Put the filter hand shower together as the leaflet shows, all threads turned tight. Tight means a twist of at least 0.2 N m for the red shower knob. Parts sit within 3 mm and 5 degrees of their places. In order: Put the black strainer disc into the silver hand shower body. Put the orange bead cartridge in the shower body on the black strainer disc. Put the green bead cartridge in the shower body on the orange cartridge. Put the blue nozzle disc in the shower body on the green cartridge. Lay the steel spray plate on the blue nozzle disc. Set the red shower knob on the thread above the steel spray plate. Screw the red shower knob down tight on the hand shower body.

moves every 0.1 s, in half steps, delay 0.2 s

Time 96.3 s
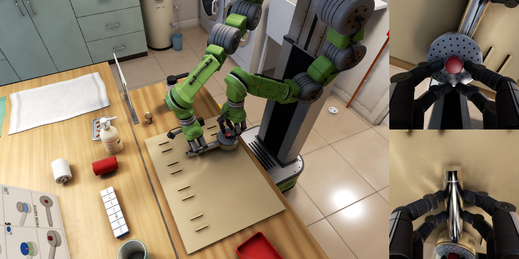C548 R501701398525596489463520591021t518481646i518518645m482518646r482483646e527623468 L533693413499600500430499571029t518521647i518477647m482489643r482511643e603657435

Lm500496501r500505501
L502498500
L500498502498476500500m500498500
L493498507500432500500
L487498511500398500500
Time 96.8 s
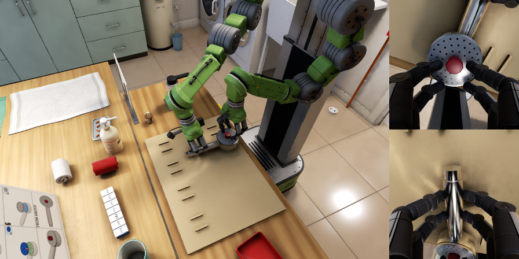C548 R501701398525596490463520591021t518481646i518518645m482518646r482483646e527623468 L534693413499600500430499571033t518524647i518476647m482477646r482523646e603657435

L485500508500386500500
L483500506500384500500
L484498502500384500500
L484498496500384502500
L487498492500384502500
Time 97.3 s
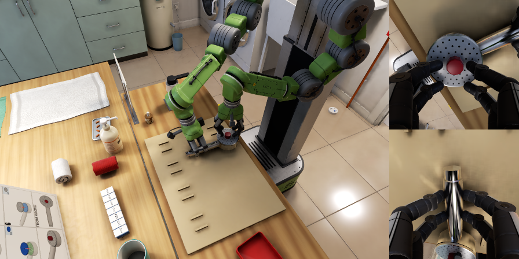C548 R501701398525596490463520591021t518481646i518518645m482518646r482483646e527623468 L530693414500600500400500495033t518524647i518476647m482476646r482524646e601652435

L487498490500384502500
L491498489500384500500
L496498485500384500500
L498498486500384502500
L500498484500384502500
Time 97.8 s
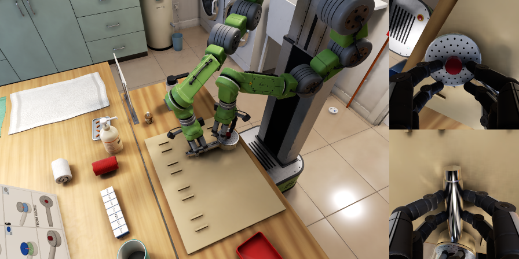C548 R501701398525596490463520591021t518481646i518518645m482518646r482483646e527623468 L526693412500600500456500410033t518524647i518476647m482476646r482524646e599646434

L506498485500384500500
L508498487500384500500
L511500489500384500500e506492501
L515498492500386502500e508498501
Re498500500 L517498494500384500500e512494503
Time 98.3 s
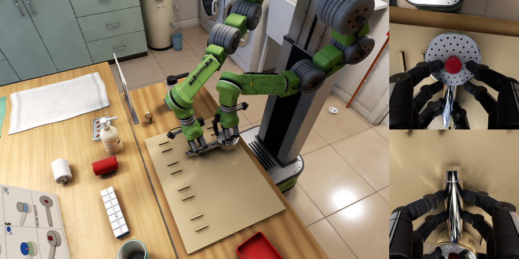C548 R501701398525596490463520591021t518481646i518518645m482518646r482483646e527623468 L527693407500600500556500417033t518524647i518476647m482476646r482524646e599641433

L519498496500384500500e512496503
L518500500500386500500e512502503
L518498504500386500500e513506506
L517498508500384500500e513502506
L517500512500384500500e513502506
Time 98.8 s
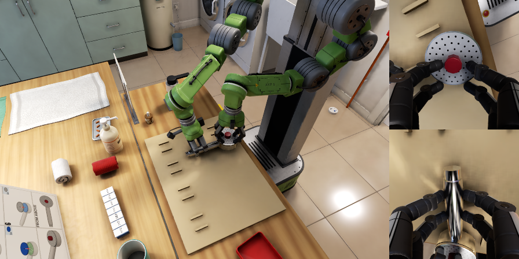C548 R501701398525596490463520591021t518481646i518518645m482518646r482483646e527623468 L531693405500600500600500507033t518524647i518476647m482476646r482524646e602640434

L513498514500384500500e513502506
L510498517500384500500e511502505
L508498519500384500500e509500505
L504500519500384500500e508502503
L500498518500384500500e504500502
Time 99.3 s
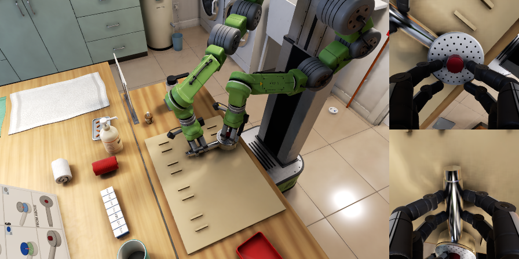C548 R501701398525596490463520591021t518481646i518518645m482518646r482483646e527623468 L534693408500600500543500590033t518524647i518476647m482476646r482524646e606641436

L500500516500410500500e502500500
L501498510500454500500
hold
L500498502
hold
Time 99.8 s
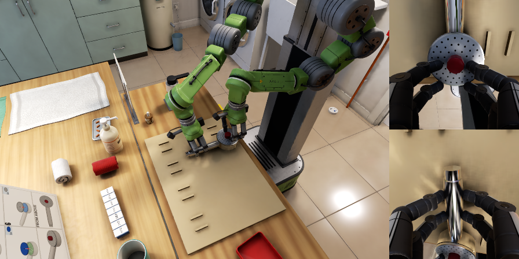C548 R501701398525596490463520591021t518481646i518518645m482518646r482483646e527623468 L535693412500600500462500593033t518524647i518476647m482476646r482524646e607641436

hold
L500500504
hold
hold
hold
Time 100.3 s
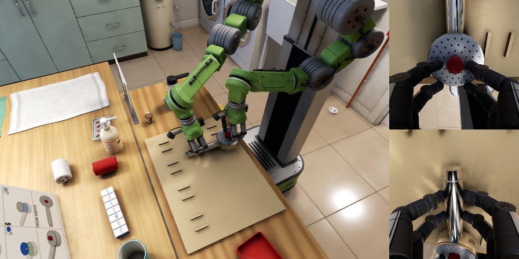C548 R501701398525596490463520591021t518481646i518518645m482518646r482483646e527623468 L534693412500600500462500592033t518524647i518476647m482476646r482524646e607641436

Lt500494499i500506499m500505500r500496500
hold
Lt500494500i500506500r500496500
Lt500498500i500505500m500505500r500496500
Lt500501500i500499500m500505500r500496500
Lr500496500
Lm500505500r500496500
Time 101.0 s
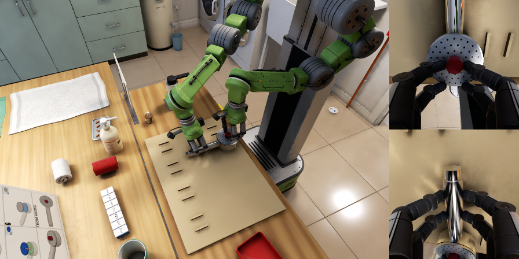C548 R501701398525596490463520591021t518481646i518518645m482518646r482483646e527623468 L534693412500600500462500592023t518520647i518480647m482481646r482519646e607641436

Lm500505500r500496500
Lm500505500r500496500
Lm500505500r500496500
Lm500505500r500496500
Lm500505500r500496500
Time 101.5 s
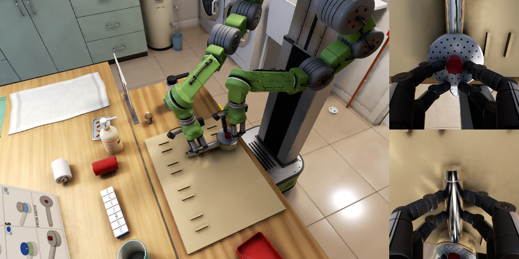C548 R501701398525596490463520591021t518481646i518518645m482518646r482483646e527623468 L534693412500600500462500592026t518521647i518479647m482488647r482514646e607641436

Lm500505500r500496500
Lr500496500
Lr500496500
Lt500494498i500509497m500509496r500492496
Lt500480492i500528487m500528483r500474484
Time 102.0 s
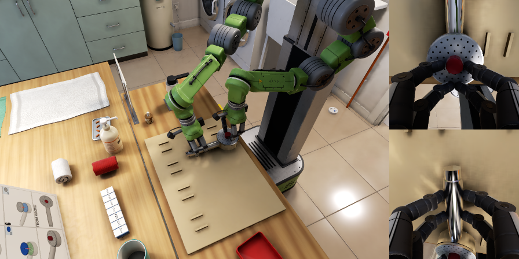C548 R501701398525596490463520591021t518481646i518518645m482518646r482483646e527623468 L534693412500600500462500592026t518521647i518479647m482494647r482508647e607641436

Lt500499500i500501500m500503499r500497499
Lt500486495i500519492m500521488r500479489
Lt500474487i500536480m500537473r500464475
Lt500466480i500546469m500545460r500455462
Lr500456463
Lr500456463
hold
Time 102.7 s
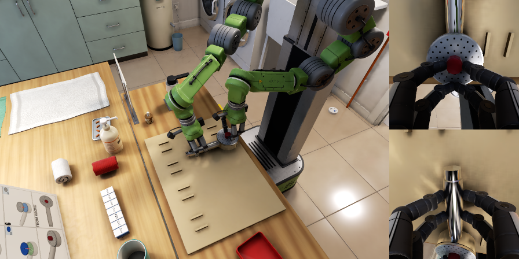C548 R501701398525596490463520591021t518481646i518518645m482518646r482483646e527623468 L534693412500600500462500592019t518517645i518482645m482496646r482505645e607641436

hold
L503498494500550500500
L504498486500598500500
L500498484500620500500
Re500498500 L496498483500620502500e485526494
L492498485498622502500
L489498487498622500500
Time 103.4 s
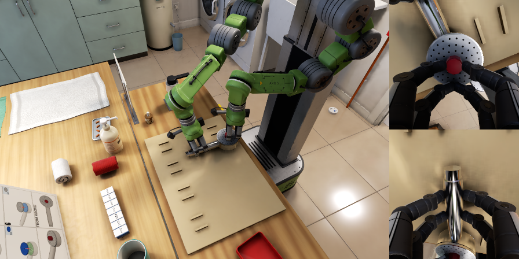C548 R501701398525596489463520591021t518481646i518518645m482518646r482483646e527623468 L535694409500600500516500599019t518517645i518482645m482496646r482505645e606643436

L487498490498622498500
L485498492500622500500
L482498498500622500500
L482498502498622500500
L481498506498622500500
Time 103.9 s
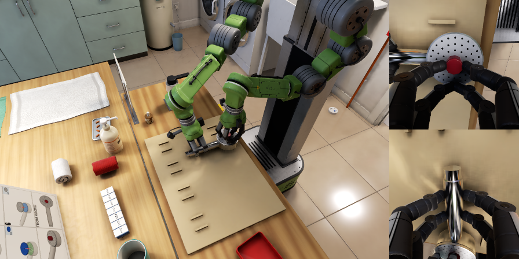C548 R501701398525596489463520591021t518481646i518518645m482518646r482483646e527623468 L532694406500600500595500530019t519517645i518482645m482496646r482505645e601648434

L483498510500622500500
L484498514500622500500
L488498515500614500500
L495498511500574500500
L499498508500530500500
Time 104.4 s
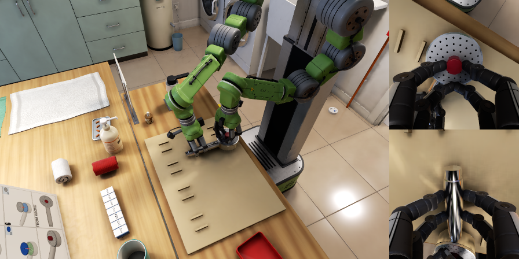C548 R501701398525596489463520591021t518481646i518518645m482518646r482483646e527623468 L527693407499600500570500429019t519517645i518483645m482496646r482505645e597652432

hold
hold
Rt500517493i500473486m500475488r500524489 L500498502t499475487i501537479m500537473r500464475
Rt500506498i500490497m500491497r500509497 Lt499491497i500514495m500514493r500486494
Rt500499500i500501500m500501500r500499500 Lt500501500i500500501m500499500r500500501
Rt500499500i500501500m500501500r500499500 Lt500501500i500499500r500501500
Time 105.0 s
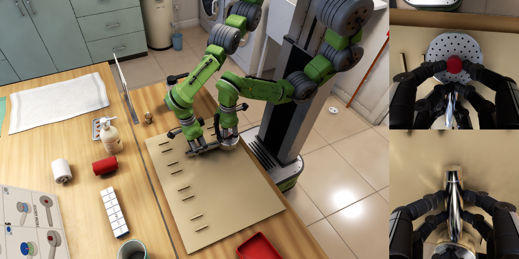C548 R501701398525596490463520591022t518481646i518519646m482518646r482483646e527623468 L526694408500600500544500410019t520517645i518482645m482496646r482505646e596653432

Rt500498500i500501500m500501500r500499500 Lt500501499i500498499m500499499r500501499
Rt500498500i500501500m500501500r500498500 Lt500501499i500498499m500499499r500502499
Rt500494500i500505500m500506500r500493500 Lt499505500i500495500m500494500r500507500
Rt500489500i500513500m500513500r500486500 Lt499513501i500488501m500483500r500518500
Rt500485500i500521500m500517500r500483500 Lt499517501i500484501m500474500r500524500
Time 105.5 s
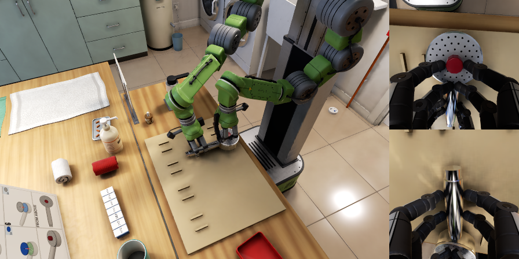C548 R501701398525596489463520591028t518478647i518521646m482521646r482480646e527623468 L526693408500600500543500410025t520521645i518479645m482493646r482508646e596653432

Ri500523500m500513500 Lt499517501i500483501m500474500r500524500
Ri500521500m500507500r500493500 Lt499509500i500489500
Ri500518500 Lt499503500i500496500
Ri500516500 Lt500498500i500501500
Ri500514501
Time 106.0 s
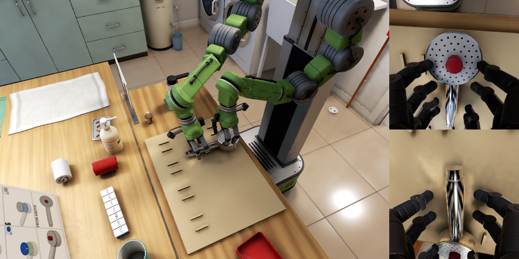C548 R501700397525596489462520591059t518462647i518537645m482537646r482462646e527623468 L526693408500600500543500410064t519541646i518461647m482464647r482536646e596653432

Lt500498500
hold
R499502508i500511501 L500496502
R497488510i500511502 L500490502
R493472511500500500500i500509502e498498504 L502480502e500482500
R488452513495498507500i500499501 L502470504
R484438518490494517500i500490500 L502462504
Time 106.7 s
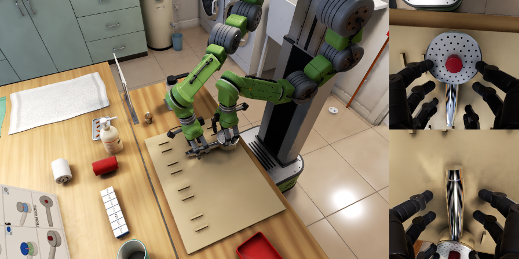C548 R501699398524596490462519591069t518462647i518547646m482538647r482462646e527622468 L526693408500600500543500410060t518538646i518462647m482462647r482538646e596653432

R484440532489490523500i500489499 L504456500498500502500
R481444542489490527500i500491499 L505452494497500506500
R478454554489490529500 L505456489497500506500
R477462558489488529500i500498500 L506460481498500504500
R479466560489488529500 L507464475496500504500
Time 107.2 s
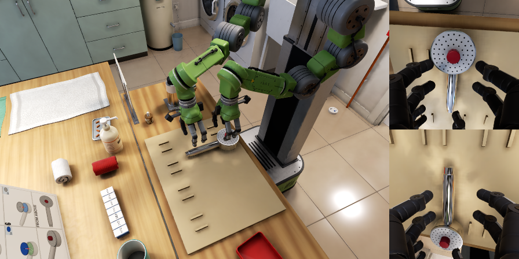C548 R496686404510598483454520587062t518462647i518540647m482538647r482462646e533627478 L526683407498600499543500410060t518538646i518462647m482462647r482538646e596647432

R479466560489490529500 L508468469496500504500
R479464560491490529500 L508472469497500506500
R479466556493490529500 L509478473
R485474545493492523500 L506482481498500504500
R490482531496496516500 L506488487
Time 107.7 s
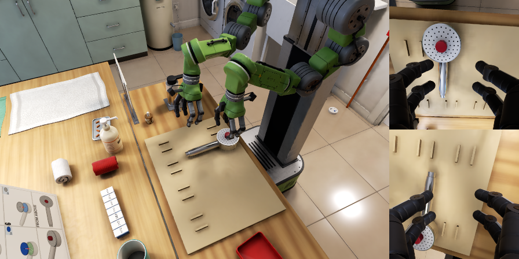C548 R489676419486595472441515580060t518462647i518538647m482538647r482462646e543635496 L528674400494600497543500410060t518538646i518462647m482462647r482538646e596643431

R494492517499498508500
hold
hold
hold
hold
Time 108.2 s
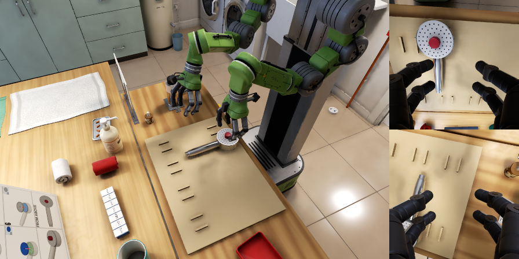C548 R486672426475591468436510577060t518462647i518538647m482538647r482462646e547638503 L529672397492600496543500410060t518538646i518462647m482462647r482538646e596642430

hold
R504498500
R504498500
hold
hold
hold
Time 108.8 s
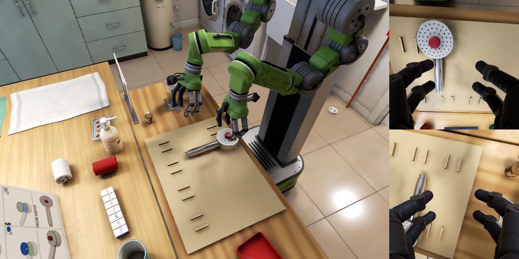C548 R487672425475592468436509577060t518462647i518538647m482538647r482462646e547638503 L529672397492600496543500410060t518538646i518462647m482462647r482538646e596642430

R502498502
hold
hold
hold
hold
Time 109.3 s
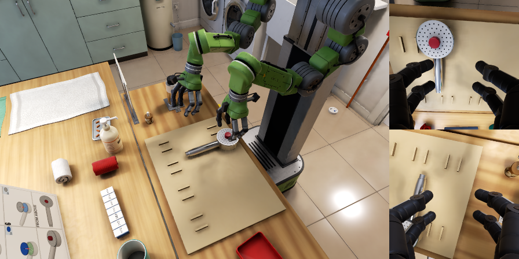C548 R487672425475592468436509577060t518462647i518538647m482538647r482462646e547638503 L529672397492600496543500410060t518538646i518462647m482462647r482538646e596642430

hold
hold
hold
hold
hold
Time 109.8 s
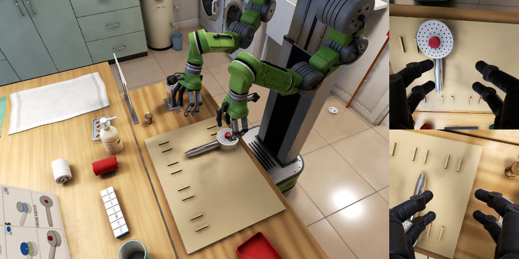C548 R487672425475592468436509577060t518462647i518538647m482538647r482462646e547638503 L529672397492600496543500410060t518538646i518462647m482462647r482538646e596642430

done
